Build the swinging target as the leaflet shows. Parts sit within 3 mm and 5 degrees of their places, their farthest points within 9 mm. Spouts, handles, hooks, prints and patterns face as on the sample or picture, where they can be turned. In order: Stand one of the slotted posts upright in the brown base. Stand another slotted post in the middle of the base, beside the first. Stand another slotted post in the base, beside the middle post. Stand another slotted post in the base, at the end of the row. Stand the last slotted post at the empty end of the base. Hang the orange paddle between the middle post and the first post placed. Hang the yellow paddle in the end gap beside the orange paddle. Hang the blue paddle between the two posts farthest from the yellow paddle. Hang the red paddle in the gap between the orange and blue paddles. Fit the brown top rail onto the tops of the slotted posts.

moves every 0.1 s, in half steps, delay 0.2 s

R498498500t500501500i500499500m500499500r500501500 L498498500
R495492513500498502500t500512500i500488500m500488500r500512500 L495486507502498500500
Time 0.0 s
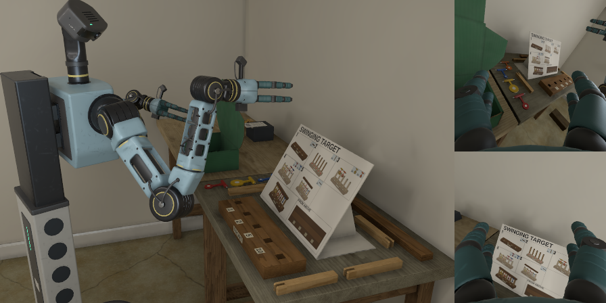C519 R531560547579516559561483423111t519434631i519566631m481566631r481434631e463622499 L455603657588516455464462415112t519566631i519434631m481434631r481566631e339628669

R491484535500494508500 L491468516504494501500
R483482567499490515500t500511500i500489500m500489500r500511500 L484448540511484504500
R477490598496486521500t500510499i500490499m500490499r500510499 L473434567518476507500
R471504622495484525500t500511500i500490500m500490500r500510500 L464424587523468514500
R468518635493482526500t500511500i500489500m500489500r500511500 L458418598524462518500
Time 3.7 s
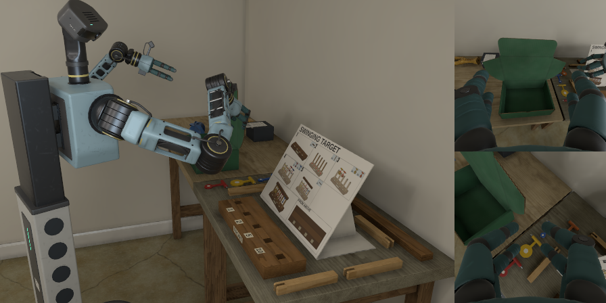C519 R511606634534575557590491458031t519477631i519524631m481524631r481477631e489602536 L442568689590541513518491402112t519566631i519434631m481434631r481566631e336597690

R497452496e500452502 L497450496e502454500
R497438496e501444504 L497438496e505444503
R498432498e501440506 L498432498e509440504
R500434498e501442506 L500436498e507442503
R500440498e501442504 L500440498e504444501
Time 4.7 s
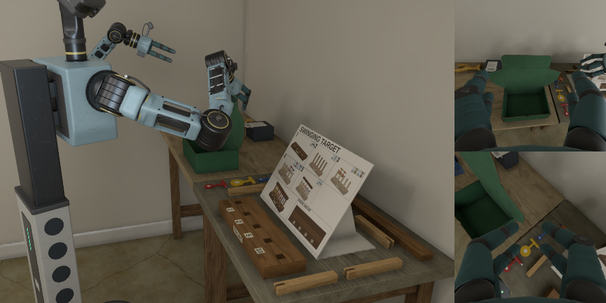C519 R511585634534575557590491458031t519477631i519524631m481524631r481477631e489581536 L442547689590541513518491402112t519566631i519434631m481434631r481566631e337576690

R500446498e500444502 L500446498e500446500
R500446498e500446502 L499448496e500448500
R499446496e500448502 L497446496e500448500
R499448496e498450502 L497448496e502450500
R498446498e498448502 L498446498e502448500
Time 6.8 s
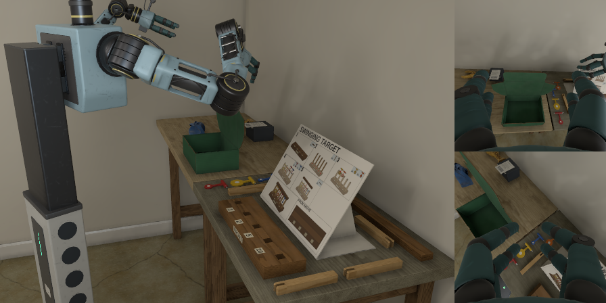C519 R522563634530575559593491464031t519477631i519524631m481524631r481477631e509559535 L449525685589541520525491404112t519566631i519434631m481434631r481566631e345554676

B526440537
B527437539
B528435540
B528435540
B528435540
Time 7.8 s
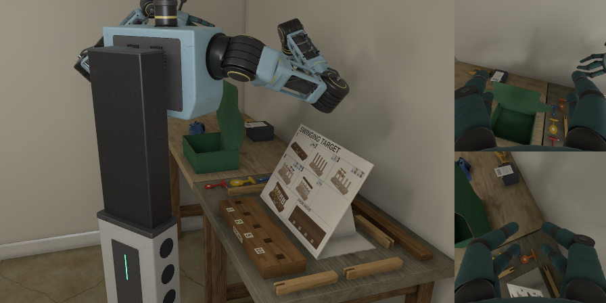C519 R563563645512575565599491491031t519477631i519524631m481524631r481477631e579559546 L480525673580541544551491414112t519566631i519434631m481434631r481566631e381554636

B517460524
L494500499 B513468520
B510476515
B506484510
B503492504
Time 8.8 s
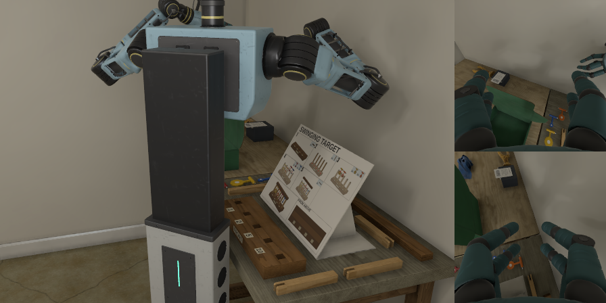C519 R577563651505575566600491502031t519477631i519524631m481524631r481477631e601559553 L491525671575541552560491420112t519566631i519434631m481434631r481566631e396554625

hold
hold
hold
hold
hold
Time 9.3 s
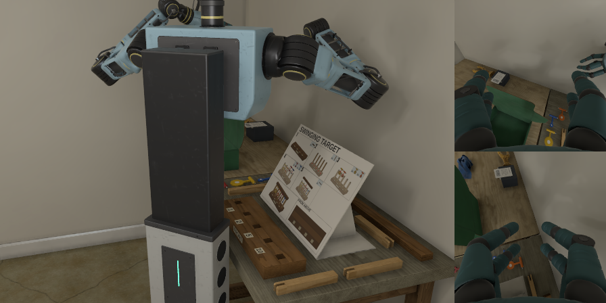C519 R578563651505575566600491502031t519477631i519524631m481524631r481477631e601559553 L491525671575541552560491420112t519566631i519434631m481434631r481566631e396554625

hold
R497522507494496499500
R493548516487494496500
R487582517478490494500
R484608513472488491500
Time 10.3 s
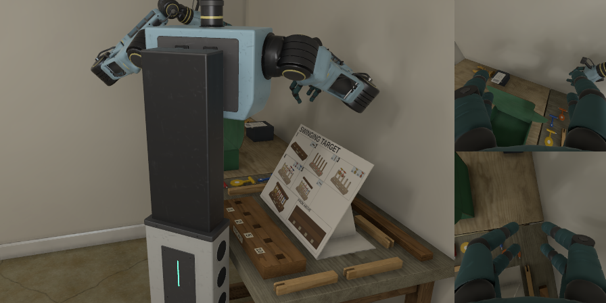C519 R575591652504589545598487516031t519477631i519524631m481524631r481477631e596564557 L491525671575541552560491420112t519566631i519434631m481434631r481566631e396554625

R529620421465488501500
R533614410468490502500
R536608403468492504500
R539600396469494506500
R542594392471496508500
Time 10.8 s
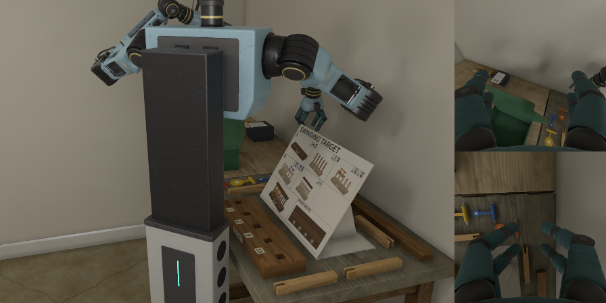C519 R581616636502597523596492526031t519477631i519524631m481524631r481477631e598568549 L491525671575541552560491420112t519566631i519434631m481434631r481566631e396554625

R541590390471496510500
R541588388474496511500e517502440
R538586393476498513500e515500444
R531582402480498512500
R522572424485500509500
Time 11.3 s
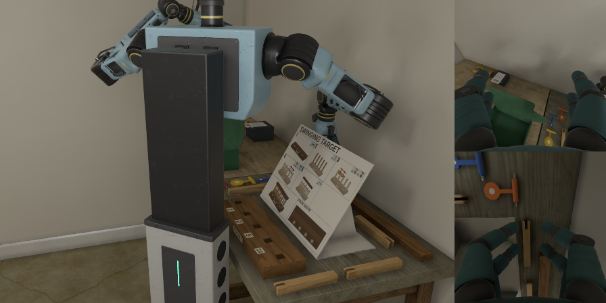C519 R589635614495600504596504529031t519477631i519524631m481524631r481477631e601570536 L491525671575541552560491420112t519566631i519434631m481434631r481566631e396554625

R512558449491500506500
R507538472495500503500
hold
hold
hold
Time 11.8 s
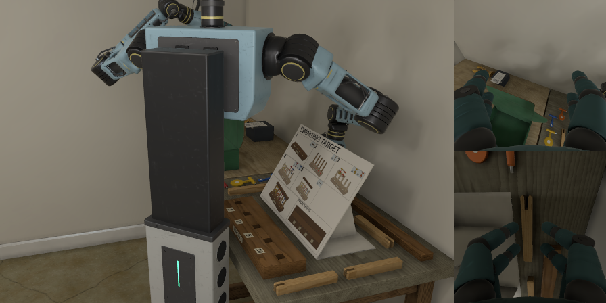C519 R592646604490599497595510529031t519477631i519524631m481524631r481477631e601571531 L491525671575541552560491420112t519566631i519434631m481434631r481566631e396554625

hold
R495518495
R490538492
R487554488
R489556488
R492552489
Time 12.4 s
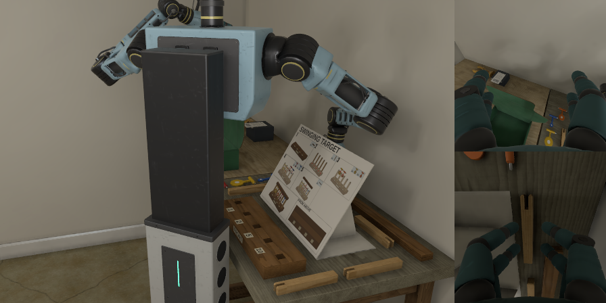C519 R591650603490599497595511529031t519477631i519524631m481524631r481477631e600573531 L491525671575541552560491420112t519566631i519434631m481434631r481566631e396554625

R493546493
R495542495
R495538495
R497526496
hold
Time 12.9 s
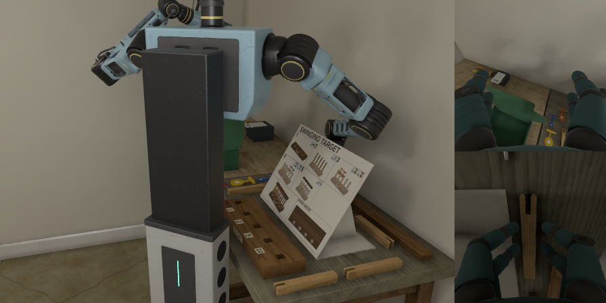C519 R590660602490599497595511529031t519477631i519524631m481524631r481477631e597577533 L491525671575541552560491420112t519566631i519434631m481434631r481566631e396554625

hold
Rt500505500i500494500m500494500r500505500
hold
Rt500505500i500494500m500494500
Rt500505500i500494500m500494500r500505500
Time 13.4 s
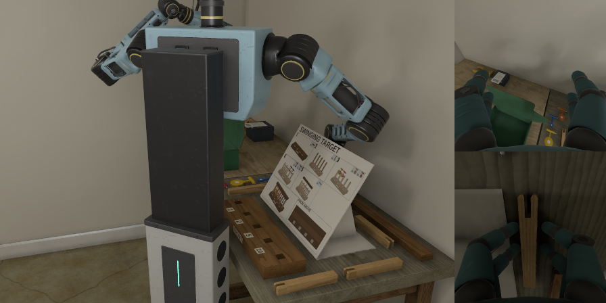C519 R590663601490599497595510529026t519479631i519522631m481522631r481478631e597577533 L491525671575541552560491420112t519566631i519434631m481434631r481566631e396554625

Rt500505500i500494500m500494500r500505500
Rt500501500i500497499m500497499r500501500
Rt500511495i500481492m500482492r500517493
Rt500522489i500467481m500468481r500532482
Rt500528484i500459472m500460472r500541473
Rr500539474
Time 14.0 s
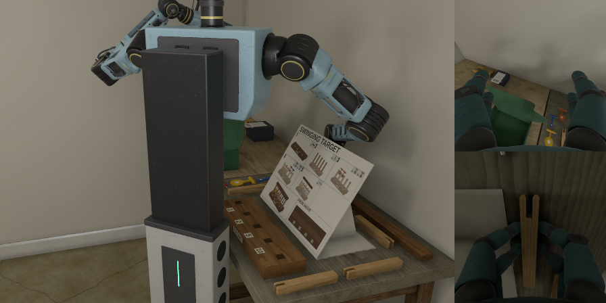C519 R590663601490599497595510529017t519483631i519516631m481516631r481483631e597577533 L491525671575541552560491420112t519566631i519434631m481434631r481566631e396554625

hold
Ri500460472r500538475
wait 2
R500474498
R498446500
R499418515504498501500
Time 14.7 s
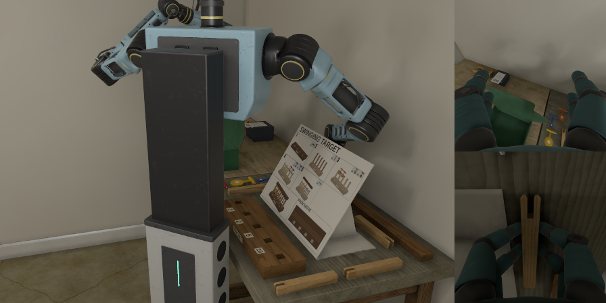C519 R590663601490599497595510529015t519485630i519516631m481515631r481484630e597577533 L491525671575541552560491420112t519566631i519434631m481434631r481566631e396554625

R496402531509494502500
R489390557517488505500
R481384577524480507500e515472524
R470382594531476512500e510476531
R460384598535472513500e507480533
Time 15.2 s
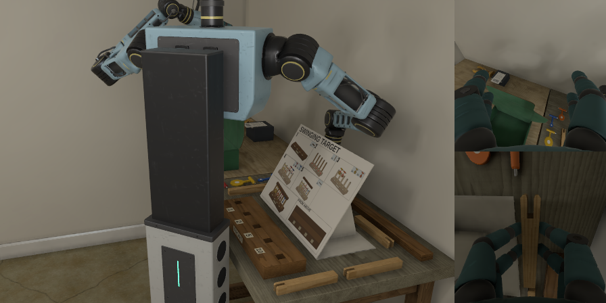C519 R589645608489599503594510533015t519485630i519516631m481515631r481484630e601572532 L491525671575541552560491420112t519566631i519434631m481434631r481566631e396554625

R447386594542472516500
R436388588547470519500
R423392574549468523500
R410394561554466526500
R396402539555466530500
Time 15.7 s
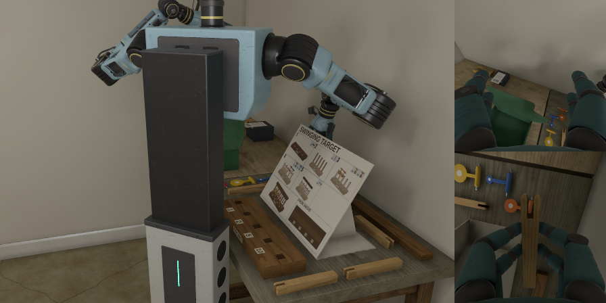C519 R579622627476594525584507553015t519485630i519516631m481515631r481484630e602569537 L491525671575541552560491420112t519566631i519434631m481434631r481566631e396554625

R385410517558466533500t500525486i500459471
R377424488556468538500
R372436462555470540500
R373454436551474541500
R375468415547476540500
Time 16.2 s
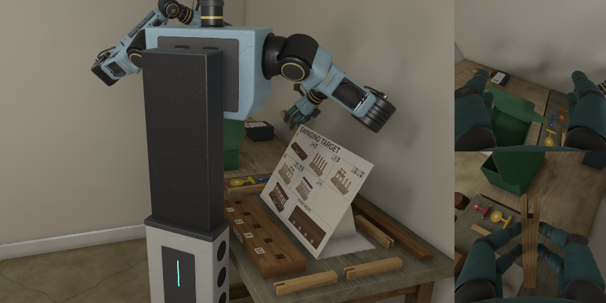C519 R556603634449571549569499573015t519485630i519516631m481515631r481484630e600573531 L491525671575541552560491420112t519566631i519434631m481434631r481566631e396554625

R383482395540480539500
R391494383536484536500e480506392
R399506373529488535500
R406518366525490534500
R415528362520492531500
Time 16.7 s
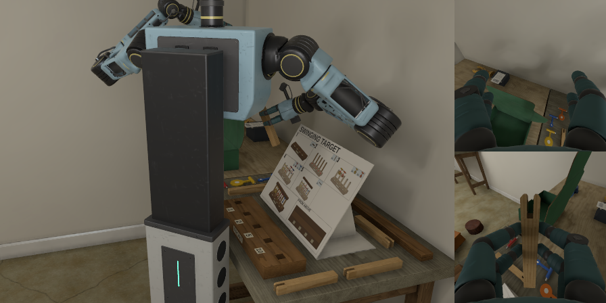C519 R532597616427538556558492581015t519485630i519516631m481515631r481484630e597576510 L491525671575541552559491420112t519566631i519434631m481434631r481566631e396554625

R423536358516494529500
R432540363513496526500
R439542369511496522500
R454540391506498519500
R467534415503498514500
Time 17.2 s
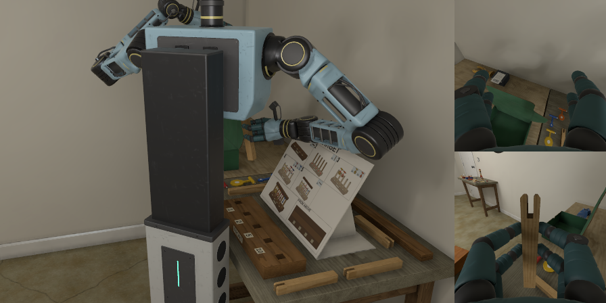C519 R516603589419515557556492582015t519485630i519516631m481515631r481484630e585575486 L491525671575541552559491420112t519566631i519434631m481434631r481566631e396554625

R481522447
R490512471501498504500
hold
hold
Rt500525487
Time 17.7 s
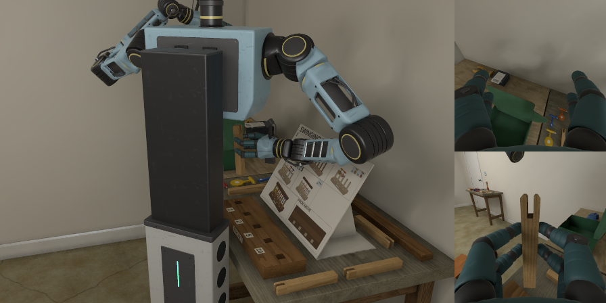C519 R510608576418507556556495583015t519485630i519516631m481515631r481484630e578573478 L491525671575541552560491420112t519566631i519434631m481434631r481566631e396554625

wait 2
B500500499
B500500493
B499501480
B499501465
B499502451
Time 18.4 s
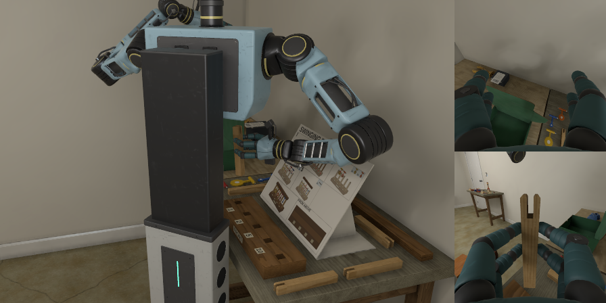C519 R511608575418507557557495582015t519485630i519516631m481515631r481484630e576573476 L493525671576541551558491419112t519566631i519434631m481434631r481566631e398554627

B499502441
B498502433
B498502428
B498502425
B498502426
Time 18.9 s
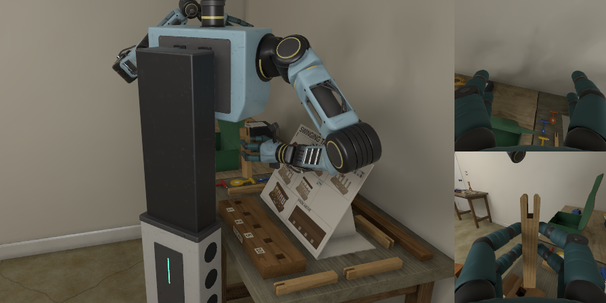C519 R517608569432507573572495569015t519485630i519516631m481515631r481484630e560573457 L520526666585541534541491409112t519566631i519434631m481434631r481566631e420554644

B498502431
B498502439
B498502449
B499501461
B499501475
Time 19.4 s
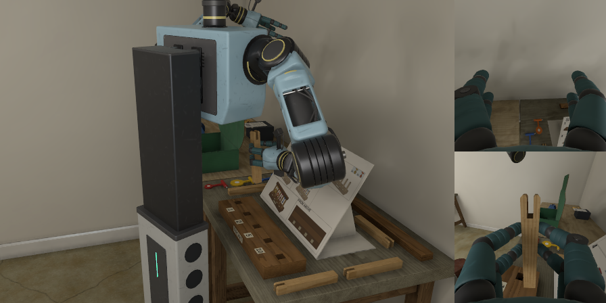C519 R524608559452507587587495548015t519485630i519516631m481515631r481484630e537573441 L550525652591541512517491402112t519566631i519434631m481434631r481566631e446554656

B500500489
hold
hold
hold
Rt500524488i500459470m500460472
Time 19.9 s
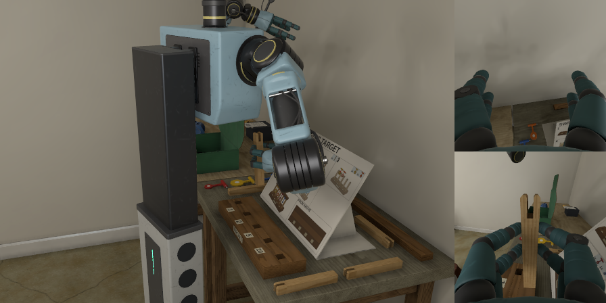C519 R525608556458507590590495543015t519485630i519516631m481515631r481484630e533573438 L557525648591541506511491401112t519566631i519434631m481434631r481566631e452554657

hold
hold
R483506487502500502500
R467516476503502504500
R449534459505502507500
R440548447506502509500
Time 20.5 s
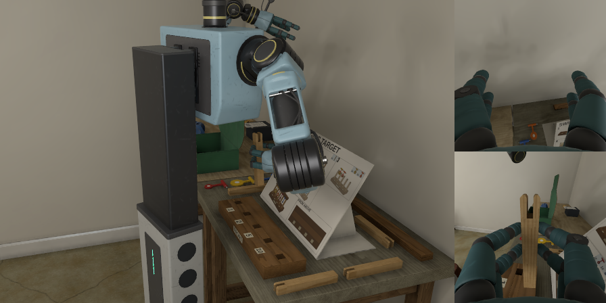C519 R523609555458506590590495543015t519485630i519516631m481515631r481484630e531572438 L557526648591541506511491401112t519566631i519434631m481434631r481566631e452554657

R442560442506504509500
R451566447504504509500
R466562462
R481554475
R491534487500500502500
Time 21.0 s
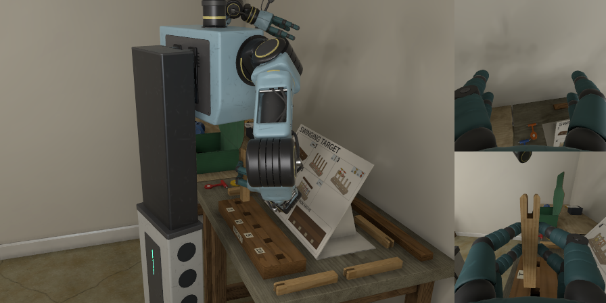C519 R513620545460500592592499540015t519485630i519516631m481515631r481484630e518572438 L557525648591541506511491401112t519566631i519434631m481434631r481566631e452554657

R497518495
hold
hold
hold
hold
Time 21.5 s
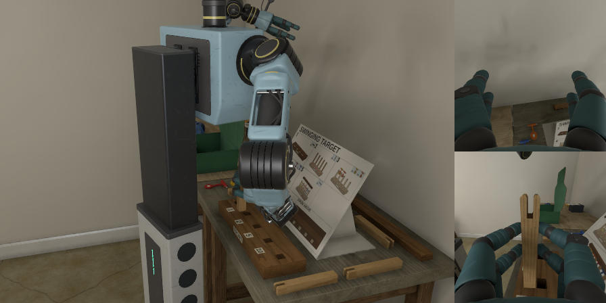C519 R512625543460500592592500540015t519485630i519516631m481515631r481484630e517573439 L557525648591541506511491401112t519566631i519434631m481434631r481566631e452554657

hold
hold
R500500500
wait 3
R511512516500504498500
R522522530500510498500
R525530534499510496500
R522532526500510498500
R511528516
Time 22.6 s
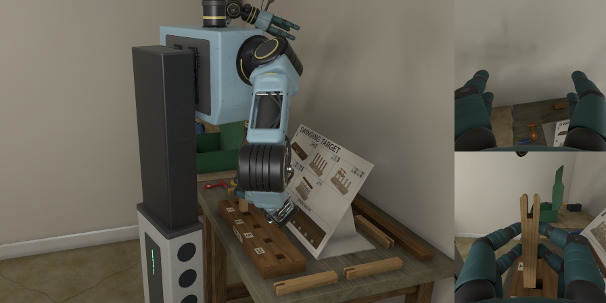C519 R515627547463500593593499537015t519485630i519516631m481515631r481484630e516577442 L557525648591541506511491401112t519566631i519434631m481434631r481566631e452554657

R505524507
R500522500e504512509
R500522498
R500530498500500498500
R500536498
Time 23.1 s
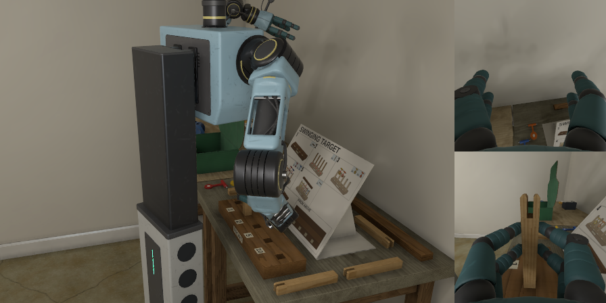C519 R516632549466500594594499534015t519484630i519516631m481515631r481484630e516580445 L557525648591541506511491401112t519566631i519434631m481434631r481566631e452554657

R500542498
R500542498
R500540498
R500534498
R500526498
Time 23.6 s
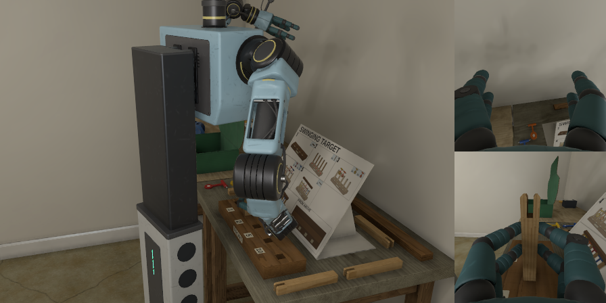C519 R516639549466500594594498534015t519485630i519516631m481515631r481484630e515584449 L557525648591541506511491401112t519566631i519434631m481434631r481566631e452554657

R500520498t500526486i500460473m500461473
R500510498
R500502498
R500500498
R500500498
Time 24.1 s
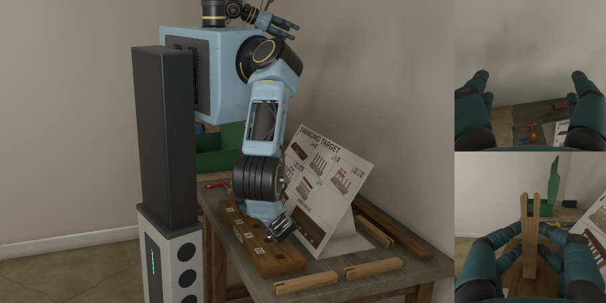C519 R516639549466500594594498534015t520485630i519516631m481515631r481484630e515584449 L557525648591541506511491401112t519566631i519434631m481434631r481566631e452555657

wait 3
Rt500514494i500477489m500478489r500522490
Rt501500500i500501500m500499500r500499500
Rt500498500i500502500m500502500r500498500
Rt500496500i500504500m500504500r500496500
Rt499493500i500507500m500508500r500494500
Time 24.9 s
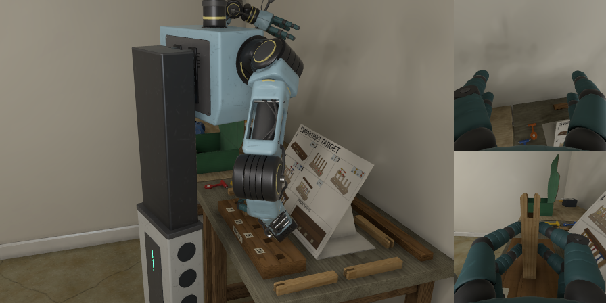C519 R516639549466501594594498534019t520483630i519518631m481517631r481482631e515584449 L557525648591541506511491401112t519566631i519434631m481434631r481566631e452554657

R500500498t499492500i500507499m500508499r500493500
Rt499496501i500505500m500505500r500496501
Ri500502500
R504500487
R511500465
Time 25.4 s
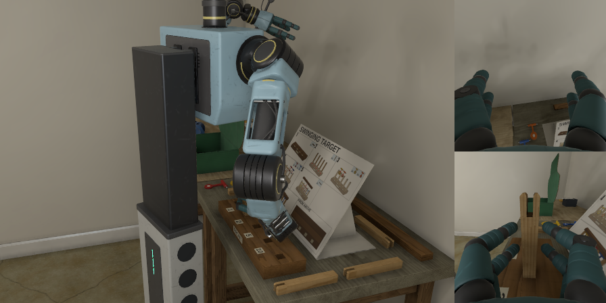C519 R516639549466501594594498534033t519475631i519525631m481525631r481475631e515583449 L557525648591541506511491401112t519566631i519434631m481434631r481566631e452554657

R523490451500498498500t500502499i500496499m500496499r500504499
R537472450500494492500t500501500i500499500m500499500r500501500
R552442465501486484500i500499500e554460455
R569410488500476471500
R583388506500470461500
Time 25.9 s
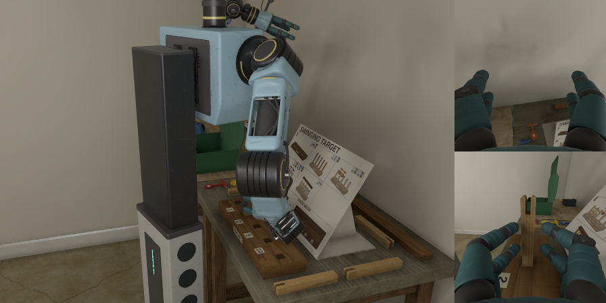C519 R521635542463503593593495537030t518477631i519523631m481523631r481477631e519579443 L557525648591541506511491401112t519566631i519434631m481434631r481566631e452554657

R589376519501464455500
R592374522500460449500
R593380524501458445500
R592390522501456443500
R592402520500456441500
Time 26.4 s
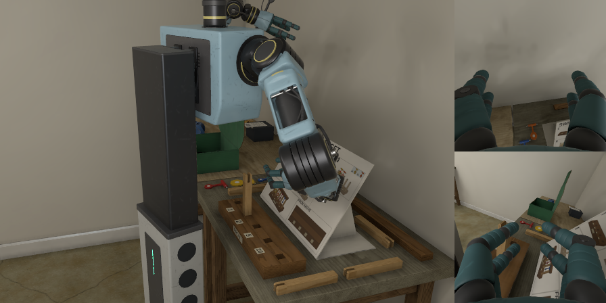C519 R539612544444518581575469558030t518477631i519524631m481524631r481476631e542569437 L557525648591541506511491401112t519566631i519434631m481434631r481566631e452554657

R591414517500456441500
R588426513502458440500
R588436511502458440500
R585446508502456440500
R585454506502456440500
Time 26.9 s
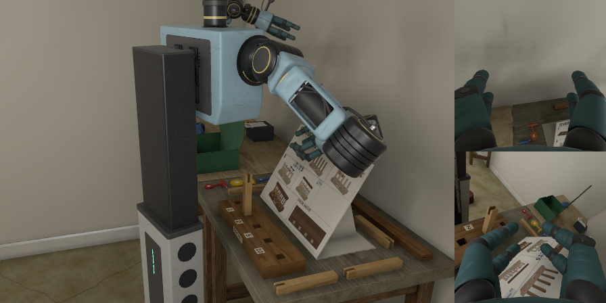C519 R557596548435543562535445576030t518477631i519524631m481524631r481476631e562565444 L557525648591541506511491401112t519566631i519434631m481434631r481566631e452554657

R584462504502456440500
R586468503502456440500
R586474501503456442500
R586480499503454442500
R584486500505454442500
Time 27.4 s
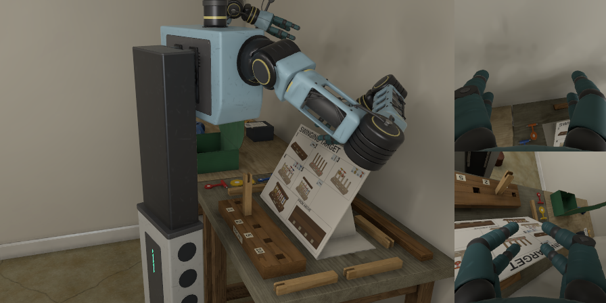C519 R575589548442569543485439578030t518477631i519524631m481524631r481476631e575566457 L557525648591541506511491401112t519566631i519434631m481434631r481566631e452554657

R583490498505454442500
R583496496505454442500
R582502492505452442500
R580510490505450444500
R577520487507450445500
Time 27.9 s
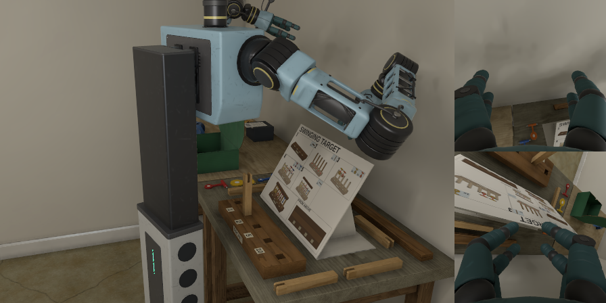C519 R593588547461587529439452563030t518477631i519524631m481524631r481476631e583564466 L557525648591541506511491401112t519566631i519434631m481434631r481566631e451554657

R575528485507448445500
R571540478507448445500
R566552473506446448500
R558568464506444450500
R548588454507440454500
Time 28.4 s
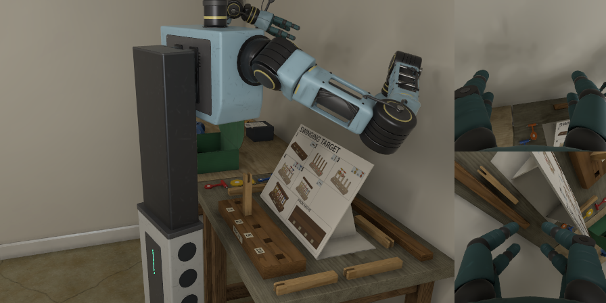C519 R609594544486596524408478533030t518477631i519524631m481524631r481476631e583562465 L557525648591541506511491401112t519566631i519434631m481434631r481566631e451554657

R536608444506440458500
R524624434503444465500
R508634427502448471500
R495640424500454480500
R485640425499460486500
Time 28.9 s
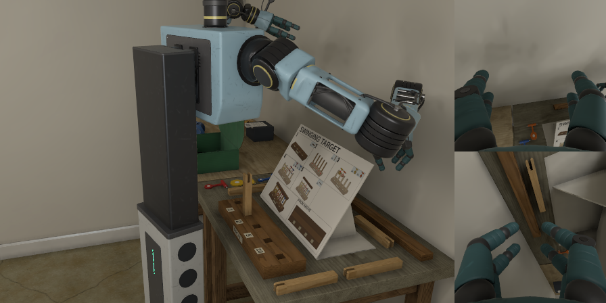C519 R618615534503597525400504494030t518477631i519524631m481524631r481476631e577560454 L557525648591541506511491401112t519566631i519434631m481434631r481566631e451554657

R480636431498468490500
R480620441497476495500
R484596458497484496500
R487566476498490498500
R492536489
